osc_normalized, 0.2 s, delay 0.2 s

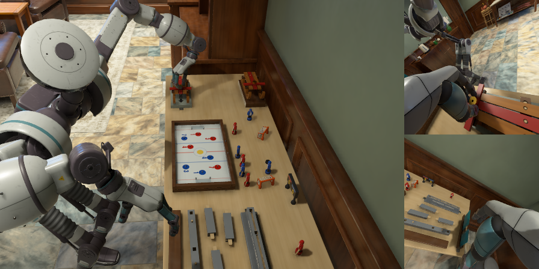R 543 -400 367, 0 0 -100, 100 0 0, 119, tips 21 -14 152, 30 130 154, 6 130 155. L 380 750 113, 0 0 -100, 55 84 0, 18, tips 23 -37 153, 34 -78 155, 9 -73 154. Base. Camera 766 -932 1127, -12 77 -63, 99 16 2

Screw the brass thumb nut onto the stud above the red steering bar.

[0.000, 0.000, 0.000, 0.000, 0.000, 0.000, -1.00, 0.000, 0.000, 0.000, 0.000, 0.000, 0.000, 0.000, 0.000, 0.000, -0.001, 0.004, 0.000, 0.000, 0.000, 0.000, 0.44, -0.003, 0.037, 0.000, -0.006, -0.035, 0.000, 0.000, -0.057, 0.000, 0.000, 0.000, 0.000]
